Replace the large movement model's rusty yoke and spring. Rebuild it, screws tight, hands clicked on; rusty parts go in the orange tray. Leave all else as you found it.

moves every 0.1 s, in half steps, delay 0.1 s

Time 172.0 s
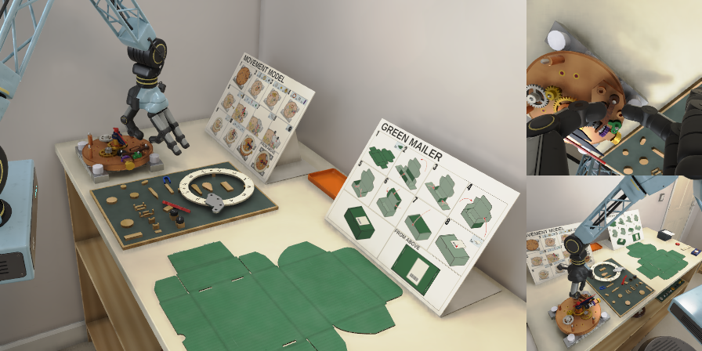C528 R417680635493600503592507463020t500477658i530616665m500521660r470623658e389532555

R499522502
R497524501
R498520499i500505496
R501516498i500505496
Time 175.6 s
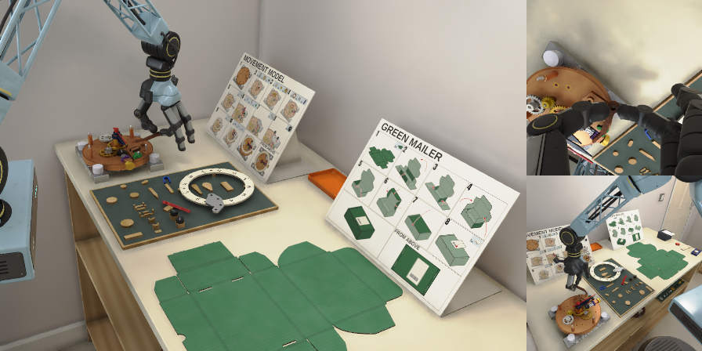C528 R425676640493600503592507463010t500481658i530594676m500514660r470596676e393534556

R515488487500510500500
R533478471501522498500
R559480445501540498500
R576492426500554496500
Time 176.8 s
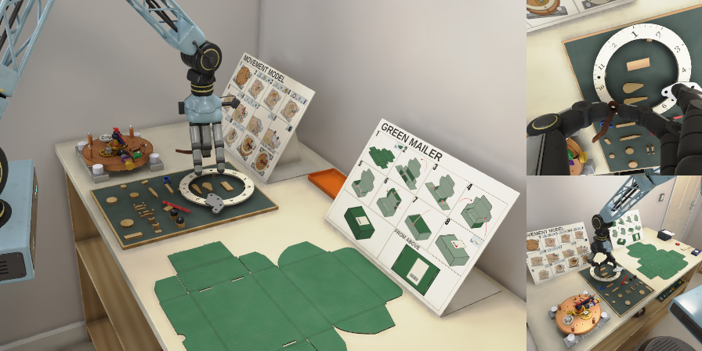C528 R467673601502600502513501401010t500481658i530594676m500514660r470595677e397528547

R591500417495564498500e528512501
R590500419495564498500
R592502425496562498500
R595502432496558498500
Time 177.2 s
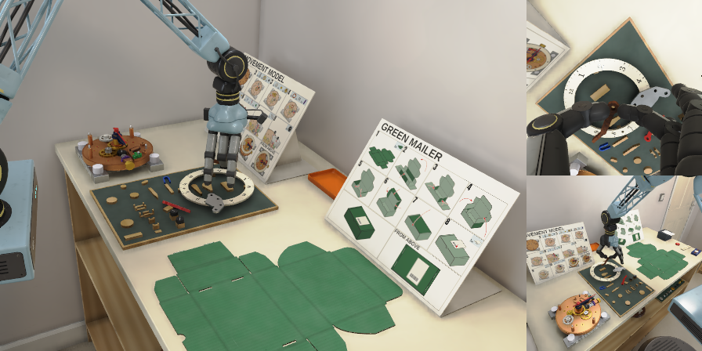C528 R486673585503600498469499405010t500481658i530594676m500514660r470595677e403531547

R600506452496548498500
R602508472496540498500m500478487
R598514495496528498500
R592514514498518499500
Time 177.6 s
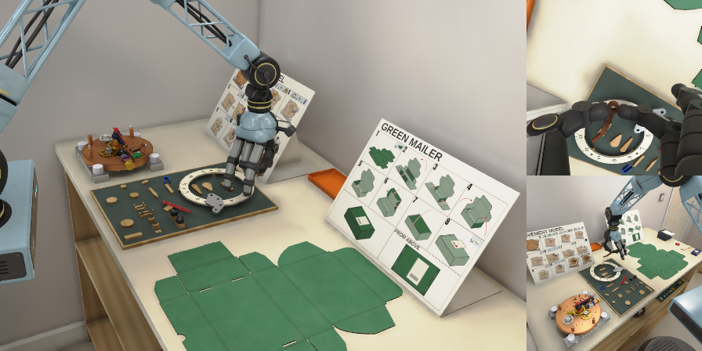C528 R508676579502600494441496419010t500481658i530594676m500514660r470595677e414540552

R585516526500510500500
R581514535
R575516539501502498500
R574514541
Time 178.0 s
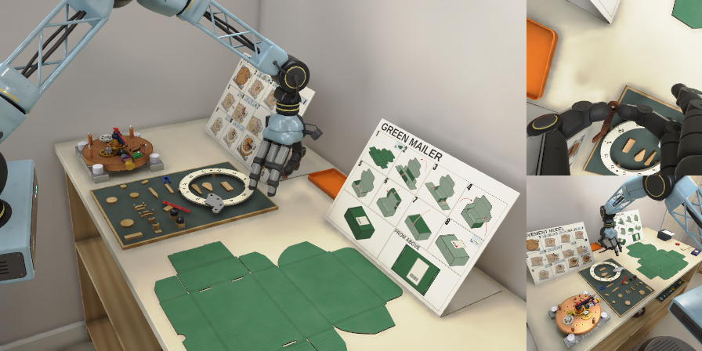C528 R522678585501600493438495421010t500481658i530594676m500514660r470595677e425553556

R571516542
R573516543
R573516543
R573516543
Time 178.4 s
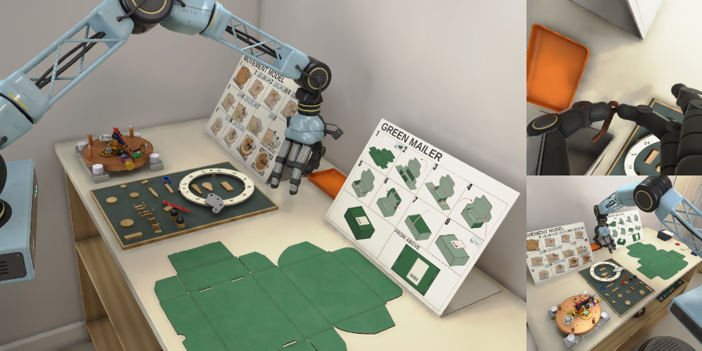C528 R537681594501600493438495422010t500481658i530594676m500514660r470595677e436568559

R571516542
R571516542
R565514537
R553512530
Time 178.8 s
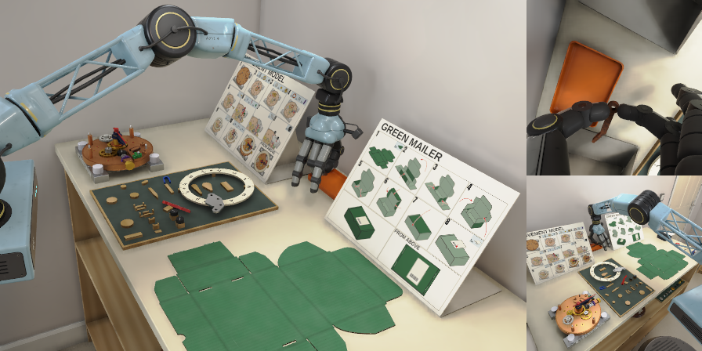C528 R551684602501600493438495422010t500481658i530594676m500514660r470595677e449587558

R530506515
hold
hold
hold
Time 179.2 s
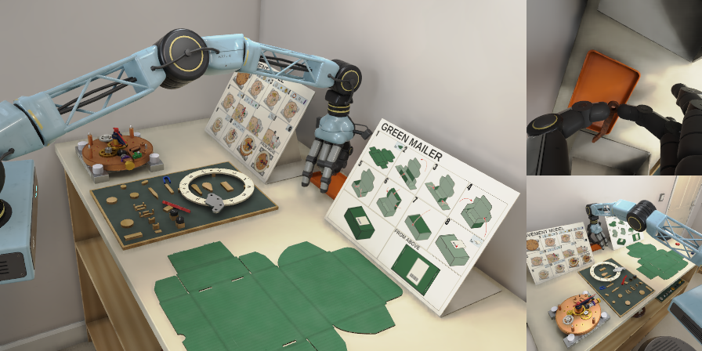C528 R555685604502600494438496422010t500481658i530594676m500514660r470595677e452593556

hold
R504516500
R506532501
R509542500
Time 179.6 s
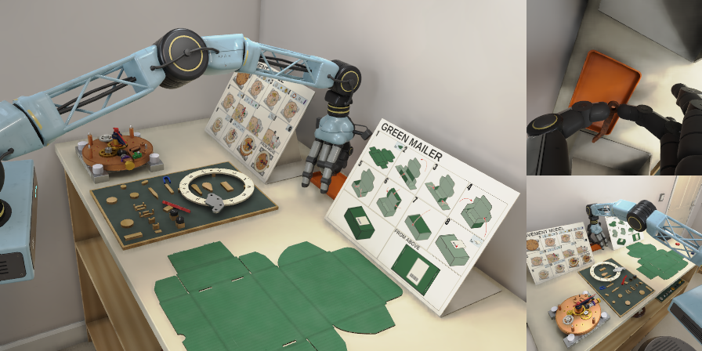C528 R555688604502600494438496422010t500481658i530594676m500514660r470595677e453596556

R506536501
R503528499
R503522499
hold
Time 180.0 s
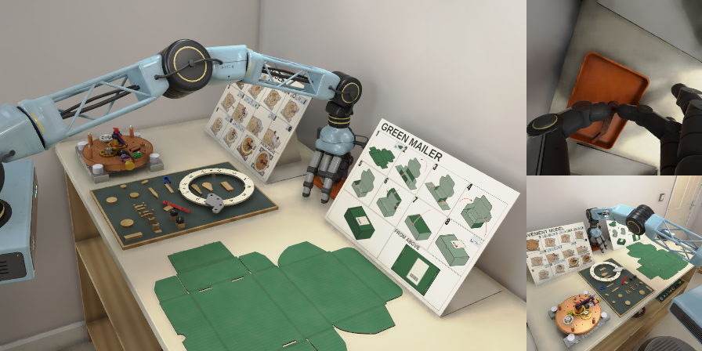C528 R556694604502600494438496422010t500481658i530594676m500514660r470595677e455600556

R500504500
hold
hold
hold
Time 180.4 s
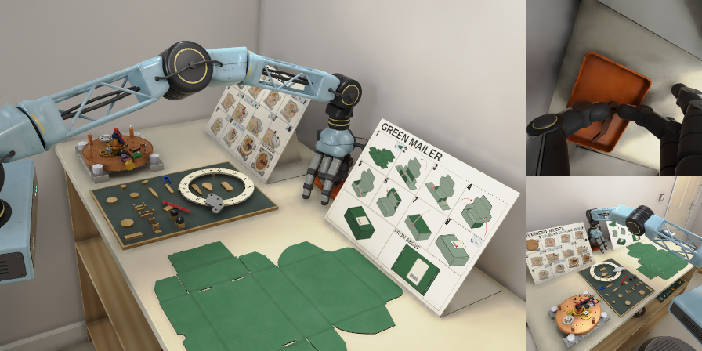C528 R556695604502600494438496422010t500481658i530594676m500514660r470595677e455600556

Rt500508495m500488494
Rt500500499m500499500
Rt500499500m500501500
hold
Rt500498500m500502500
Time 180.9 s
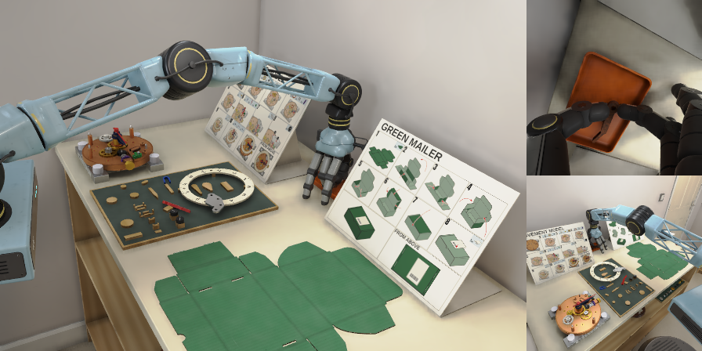C528 R556695604502600494438496422010t500481658i530594676m500515661r470595677e455600556

Rt500497500i500506498m500503500r500505497
Rt500495500i500518491m500506500r500517491
Rt500497500i500518490m500505500r500521488
Ri500516490r500520487
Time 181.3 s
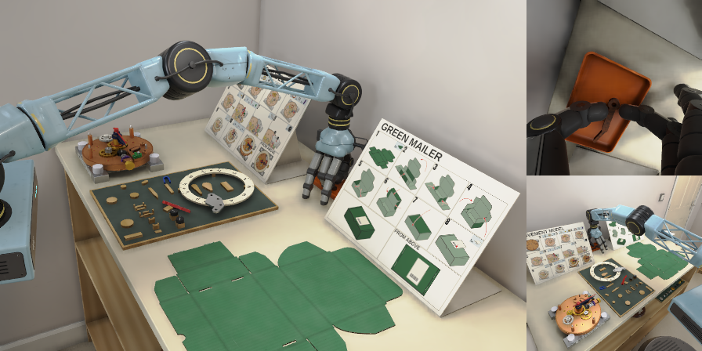C528 R556695604502600494438496422018t500478658i530605671m500519660r470605672e455600556

Ri500515489r500513490
Ri500512491r500509492
Ri500508493r500505496
Rr500504496
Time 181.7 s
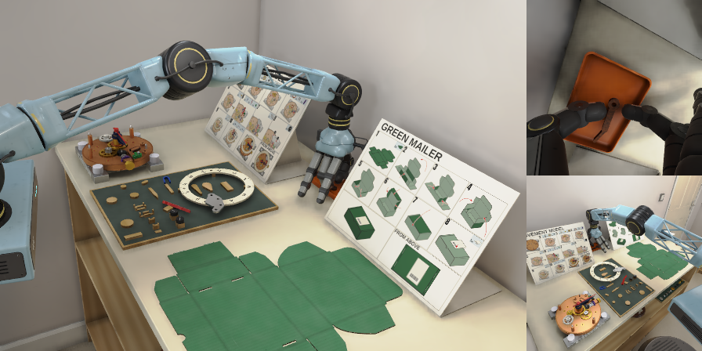C528 R556695604502600494438496422021t500477658i530622659m500521661r470621661e455600556

Ri500502498r500505496
Rr500503497
R500496500t500502500m500498500
R500480500t500502499i500499501m500496498r500499501
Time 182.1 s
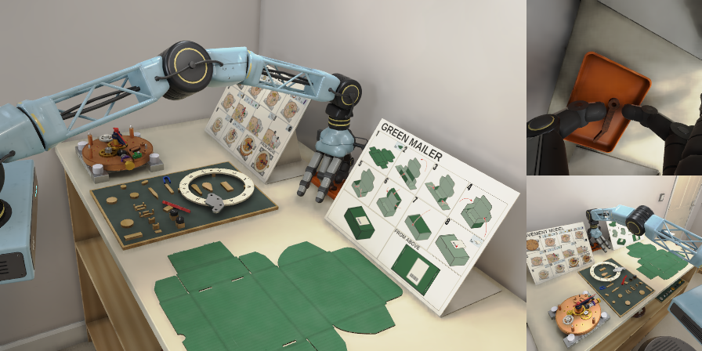C528 R556695604502600494438496422021t500477658i530625657m500521661r470625657e455600556

R497460497t500501500i500500501m500498500r500501500
R481448488t500501500
R462448477
R442462468
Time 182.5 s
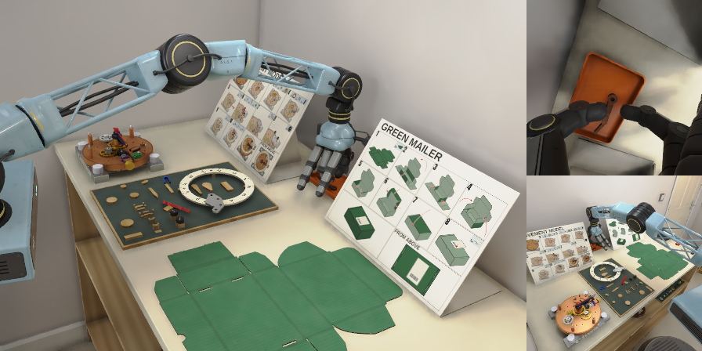C528 R554688603502600494438497422017t500478658i530625657m500519660r470625657e450589557

R430476461i500501499
R422486455
R417486450
R411486448
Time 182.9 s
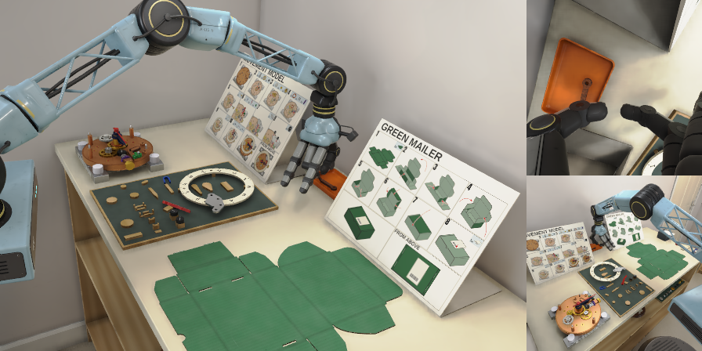C528 R540683595502600495438497421017t500478658i530624658m500519661r470624657e437568558

R411486448
R411486448
R411486450
R406486455499498502500
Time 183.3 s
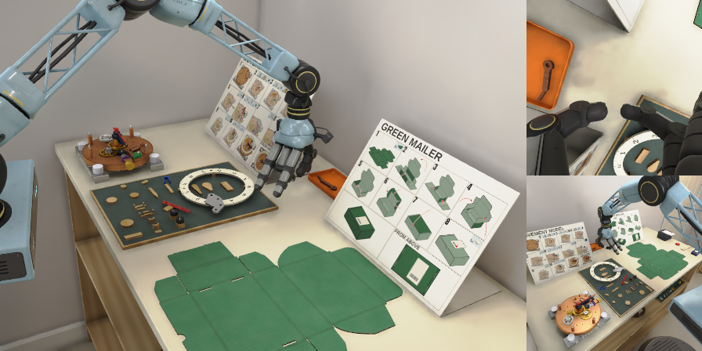C528 R522681584503600495438498421017t500478658i530624658m500519661r470624657e424551555

R402486464499494502500
R396488478498486504500
R392490496500476504500
R392492516499468506500
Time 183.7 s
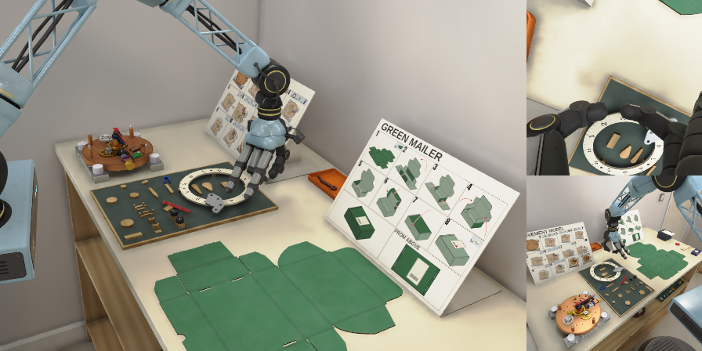C528 R502678578502600495444497417017t500478658i530624658m500519661r470624657e412537550

R393494534501462507500
R394498552501456507500
R398500564501452507500
R400500570500450509500
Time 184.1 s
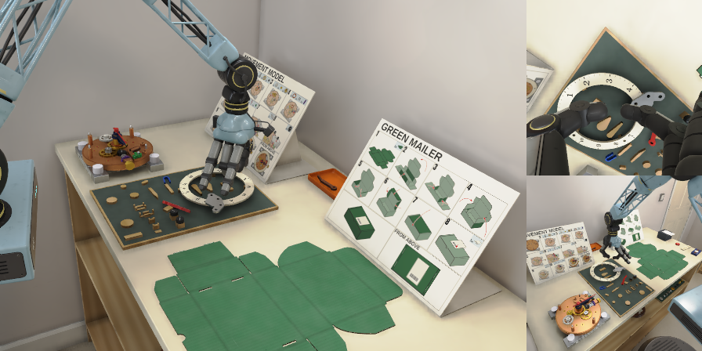C528 R481677585500600497469497405017t500478658i530624658m500519661r470624657e402531548

R401500570500452509500
R402500569500452509500
R400498570500450509500
R400500570500450509500
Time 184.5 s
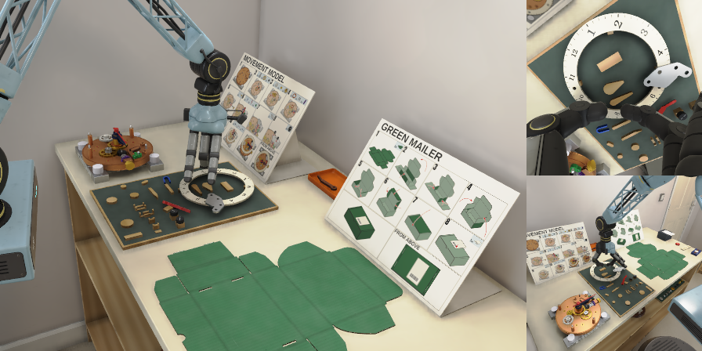C528 R460677599496600496503496400017t500478658i530624658m500519661r470624658e396529549

R401500570499450508500
R401500570499450508500
R400500570499452508500
R400500570497452507500
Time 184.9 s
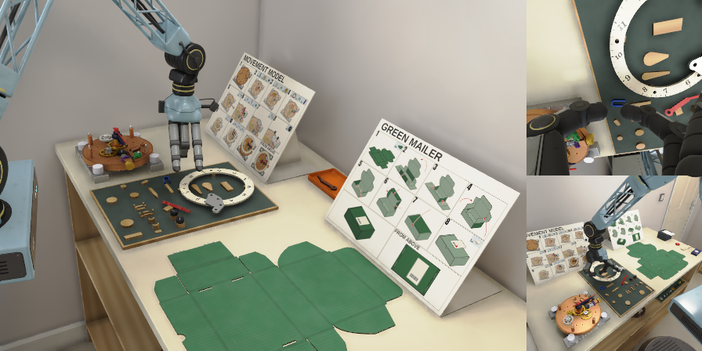C528 R440677613492599493538496408017t500478658i530624658m500519661r470624658e390530553

R400500570497450507500
R400502570497450507500
R403502567497452507500
R421506555496462505500
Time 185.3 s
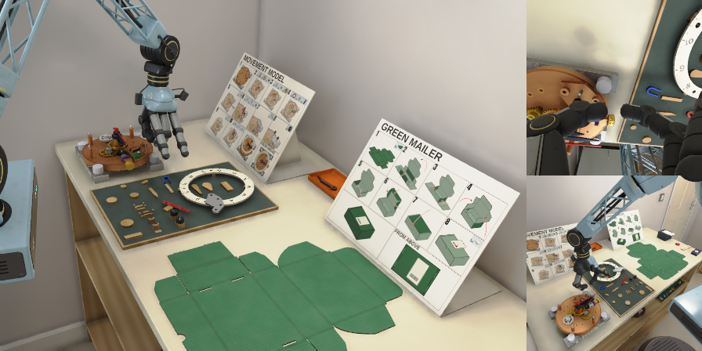C528 R420677627491599488567497426017t500478658i530624658m500519661r470624658e385534558

R446516538497474503500
R475518517499488502500
R491510505501496503500
hold
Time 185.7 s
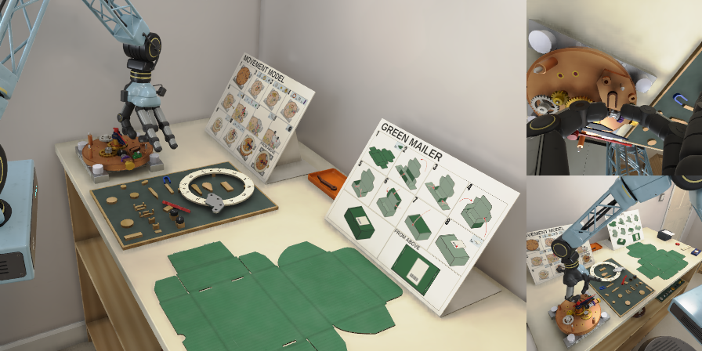C528 R410680634492598484579496438017t500478658i530624658m500519661r470624658e382537563

hold
R502502501
R500510500
R500518500
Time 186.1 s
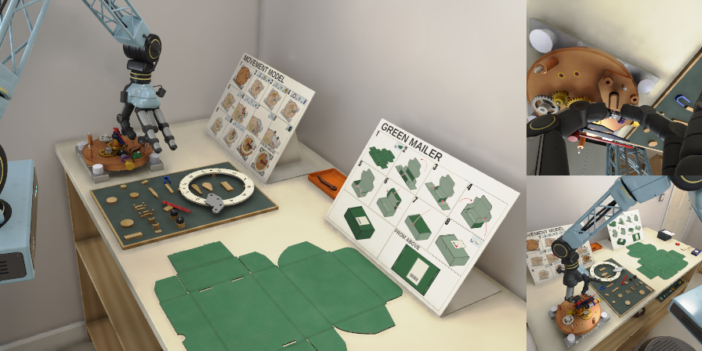C528 R410680634491598484579497438017t500478658i530624658m500519661r470624658e383537563

R500522500
R502522501
R501518498
R500514500
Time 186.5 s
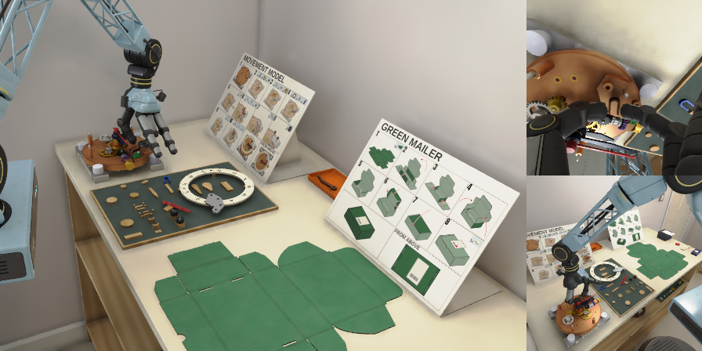C528 R410685634491598484579497438017t500478658i530624658m500519661r470624658e384540565

hold
R500502500
hold
Rt500504500m500496500
Rt500505500m500495500
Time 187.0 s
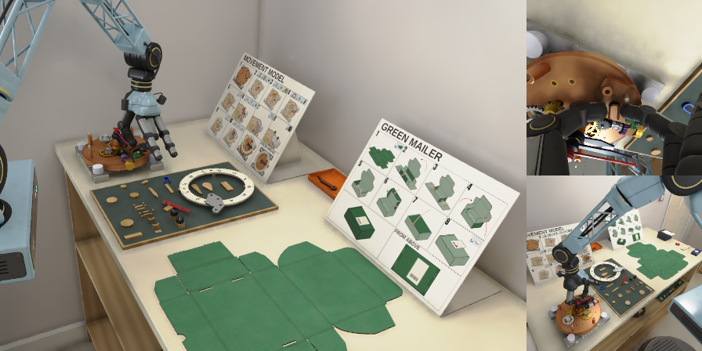C528 R410686634491598484579497438017t500478658i530624658m500518660r470624658e384540565

Rt500505500m500495500
Rt500504500m500494500
Rt500500499i500501499m500497498
Rt500502497i500499501m500494496r500498502
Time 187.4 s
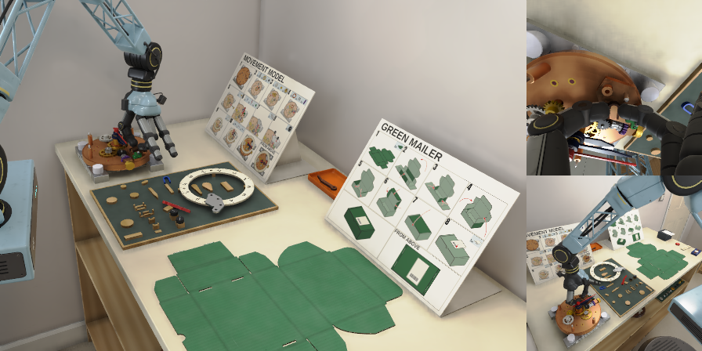C528 R410686634491598484579497438010t500482659i530624658m500515661r470624658e384540565

Rt500505496i500494505m500491494r500494505
Ri500491507m500490494r500490508
Rt500506497i500491507m500490495r500491507
Ri500492506r500492506
